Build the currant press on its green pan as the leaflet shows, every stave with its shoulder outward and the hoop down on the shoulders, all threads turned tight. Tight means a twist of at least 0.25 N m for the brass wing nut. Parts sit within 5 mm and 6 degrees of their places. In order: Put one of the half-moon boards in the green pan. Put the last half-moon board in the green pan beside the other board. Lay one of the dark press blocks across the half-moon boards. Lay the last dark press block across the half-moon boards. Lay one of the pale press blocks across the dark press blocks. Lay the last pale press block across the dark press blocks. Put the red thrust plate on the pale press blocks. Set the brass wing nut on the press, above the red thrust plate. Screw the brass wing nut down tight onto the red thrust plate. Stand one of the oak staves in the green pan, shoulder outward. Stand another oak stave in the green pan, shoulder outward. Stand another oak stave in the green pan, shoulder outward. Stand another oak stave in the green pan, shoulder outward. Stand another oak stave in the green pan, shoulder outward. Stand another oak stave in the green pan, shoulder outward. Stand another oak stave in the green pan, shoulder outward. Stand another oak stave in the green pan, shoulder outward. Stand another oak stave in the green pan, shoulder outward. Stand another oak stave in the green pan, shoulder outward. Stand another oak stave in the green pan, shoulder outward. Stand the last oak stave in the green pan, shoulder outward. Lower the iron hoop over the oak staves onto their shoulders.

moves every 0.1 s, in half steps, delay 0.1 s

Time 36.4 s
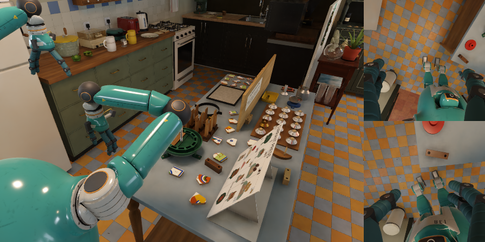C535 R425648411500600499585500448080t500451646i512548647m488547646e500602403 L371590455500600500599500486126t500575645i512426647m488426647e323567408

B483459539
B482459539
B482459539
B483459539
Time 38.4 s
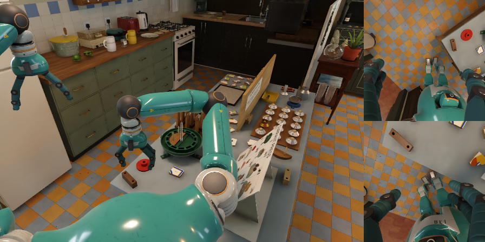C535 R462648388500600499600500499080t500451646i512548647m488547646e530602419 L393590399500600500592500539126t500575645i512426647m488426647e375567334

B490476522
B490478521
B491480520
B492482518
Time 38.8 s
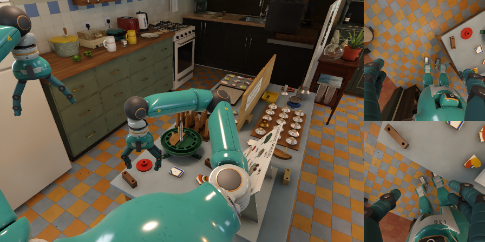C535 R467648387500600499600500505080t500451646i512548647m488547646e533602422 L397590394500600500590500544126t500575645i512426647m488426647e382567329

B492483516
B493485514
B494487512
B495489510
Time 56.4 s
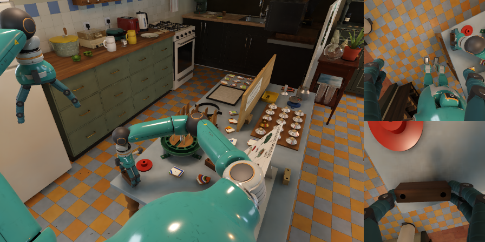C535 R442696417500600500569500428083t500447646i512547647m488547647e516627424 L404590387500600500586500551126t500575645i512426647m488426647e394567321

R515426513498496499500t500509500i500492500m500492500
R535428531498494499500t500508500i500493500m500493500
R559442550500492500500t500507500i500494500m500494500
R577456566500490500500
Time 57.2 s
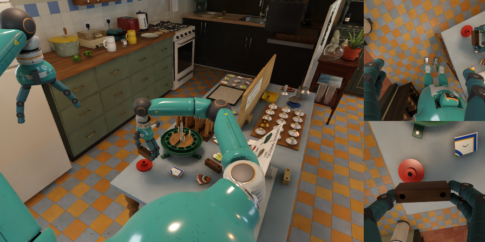C535 R464674436500600500577500436084t500446645i512547647m488547647e538616428 L404590387500600500586500551126t500575645i512426647m488426647e394567321

R589470575498488499500
R587470575501486498500
R580472569501488498500
R570476560500490500500
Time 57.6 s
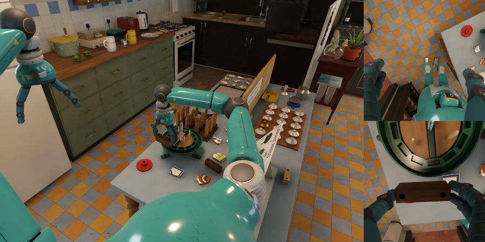C535 R483667452500600500583500444084t500446645i512547647m488547647e553613428 L404590387500600500586500551126t500575645i512426647m488426647e394567321

R555482547500492500500
R537488531500494500500
R518492516
R507496506
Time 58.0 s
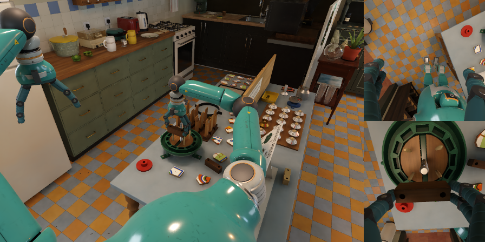C535 R495663463500600499587500450084t500446645i512547647m488547647e560612426 L404590387500600500586500551126t500575645i512426647m488426647e394567321

R499498502502500499500
hold
hold
R505508504
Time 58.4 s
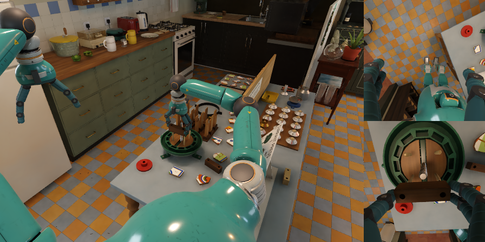C535 R496662464500600500587500450084t500446645i512547647m488547647e560611426 L404590387500600500586500551126t500575645i512426647m488426647e394567321

R510514507500498500500
R509518507
R501518502
R500518500
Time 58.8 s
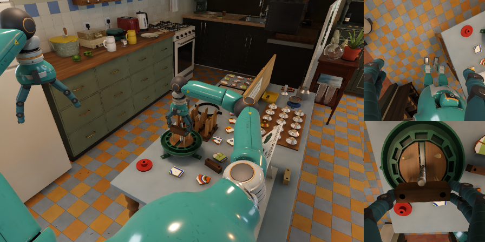C535 R498665465500600500587500451084t500446645i512547647m488547647e561612426 L404590387500600500586500551126t500575645i512426647m488426647e394567321

R500520500
R500528500
R500536500
R500540500
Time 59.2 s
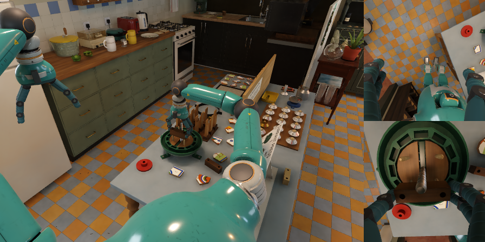C535 R498670465500600500587500451084t500446645i512547647m488547647e562615426 L404590386500600500586500551126t500575645i512426647m488426647e394567321

R500538500
R500532500
R500524500
R500512500
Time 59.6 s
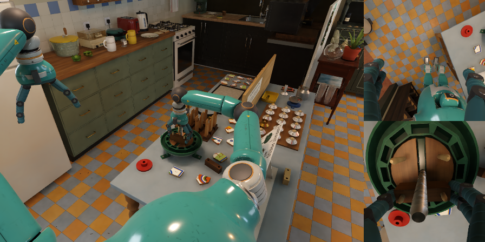C535 R498678465500600500587500451084t500446645i512547647m488547647e562618427 L404590387500600500586500551126t500575645i512426647m488426647e394567321

R500504500
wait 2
Rt500504500i500497500m500497500
Rt500499500i500499500m500499500
Rt500499500i500502500m500502500
R500498500t500498500i500503500m500503500
Rt500497500i500504500m500504500
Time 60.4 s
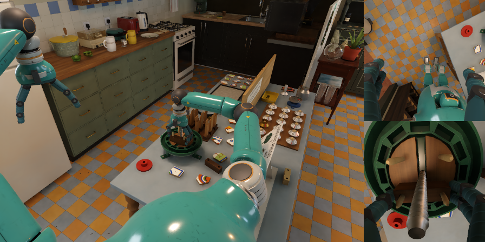C535 R498680465500600500587500451087t500444645i512548647m488548647e562619427 L404590387500600500586500551126t500575645i512426647m488426647e394567321

Rt500493500i500509500m500509500
R500490500t500493500i500511500m500511500e501488498
R500478500t500496500
R500458500
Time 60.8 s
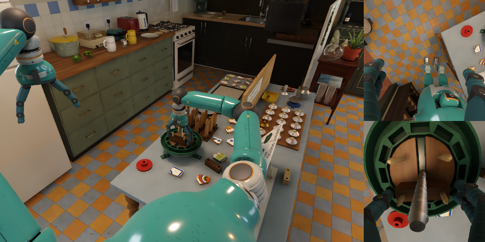C535 R498678465500600500587500451103t500438645i512558647m488558647e562618427 L404590387500600500586500551126t500575645i512426647m488426647e394567321

R505444495
R525438486500504500500
R545442473500508500500
R567450461500512500500
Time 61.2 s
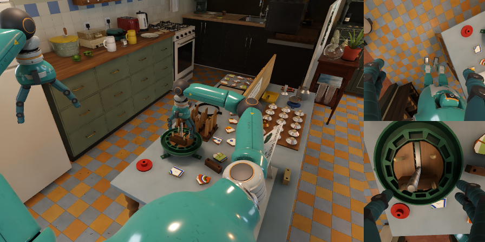C535 R501666463500600500586500449106t500438645i512560647m488561647e564613425 L404590387500600500586500551126t500575645i512426647m488426647e394567321

R582464453500514500500
R587494450498516499500
R585522449498516501500
R580552454498514499500
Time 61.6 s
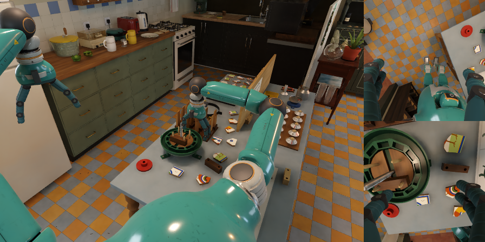C535 R519661452500600500580500440106t500438645i512560647m488561647e582608418 L404590386500600500586500551126t500575645i512426647m488426647e394567321

R572570458498512499500
R565580462498512499500
R560582465500510500500
R545576473500508500500
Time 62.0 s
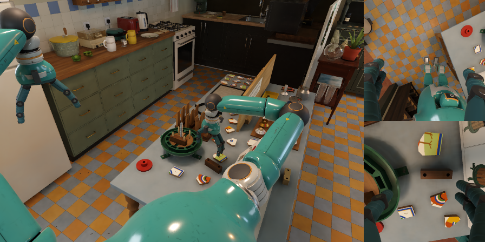C535 R534677443500600500574500433106t500438645i512561647m488561647e596607407 L404590387500600500586500551126t500575645i512426647m488426647e394567321

R530566482498506499500
R515548492
R505530497
R500514500
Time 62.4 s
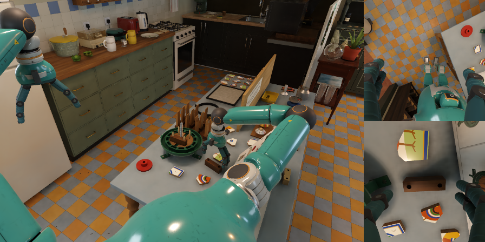C535 R540689440500600499572499430106t500438645i512561647m488561647e600607403 L404590387500600500586500551126t500575645i512426647m488426647e394567321

hold
hold
hold
R500506500
R498516499
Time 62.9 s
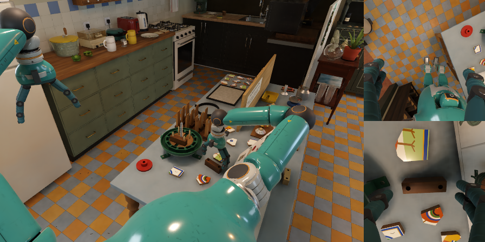C535 R540690440500600499572499430106t500438645i512561647m488561647e600608403 L404590386500600500586500551126t500575645i512426647m488426647e394567321

R498526499
R500534500502500501500
R500530500
R500520500
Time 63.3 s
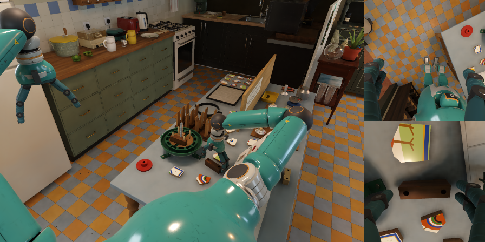C535 R540697440500600500572500430106t500438645i512561647m488561647e600609405 L404590387500600500586500551126t500575645i512426647m488426647e394567321

hold
hold
hold
Rt500511500i500492500m500492500
Rt500514500i500489500m500489500
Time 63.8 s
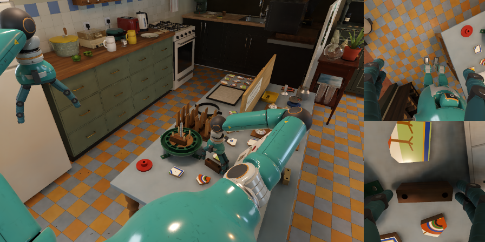C535 R540698440500600500572500430106t500438645i512560647m488560647e599610405 L404590387500600500586500551126t500575645i512426647m488426647e394567321

Ri500489500m500489500
Rt500500501i500499500m500499500
Rt500508501i500494501m500494501
Rt500520499i500486500m500486500
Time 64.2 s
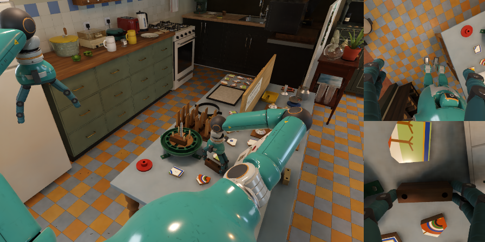C535 R540698440500600500572500430087t500448646i512552647m488552647e599610405 L404590387500600500586500551126t500575645i512426647m488426647e394567321

Rt500527497i500479499m500479499
hold
Rt500527496i500477498m500477498
Rt500526496i500479498m500479498
R500494500t500524497i500480499m500481499
R500482500t500521498i500483499m500483499
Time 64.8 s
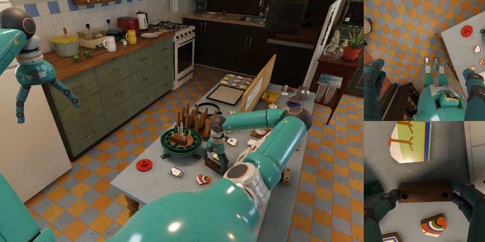C535 R540698440500600500572500430082t500451646i512550647m488550647e599610405 L404590387500600500586500551126t500575645i512426647m488426647e394567321

R499458504t500519499i500486500m500486500
R495434509t500516499i500488500m500488500
R492416527498496499500t500514499i500489500m500489500
R488408551498494499500m500490500
